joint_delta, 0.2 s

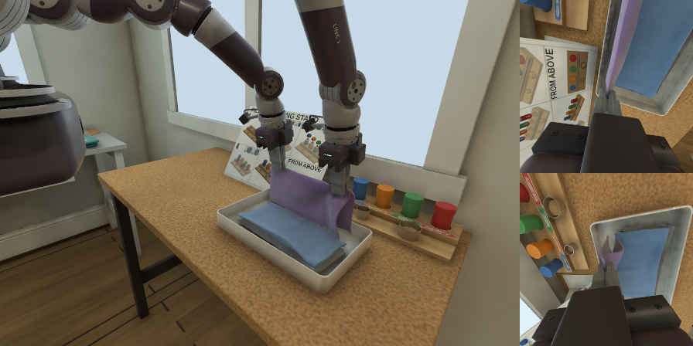R joints 12 63 -2 87 9 18 69, 575 -287 153, 23 0 -97, -97 0 -23, 5. L joints -32 74 1 54 -12 39 -49, 582 -98 154, 24 1 -97, -97 0 -24, 5. Torso joints 845. Base. Camera 73 -522 393, 67 65 -37, 70 -71 2

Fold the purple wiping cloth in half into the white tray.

R505481520535552452444499 L491472523541475460533499 B500500500
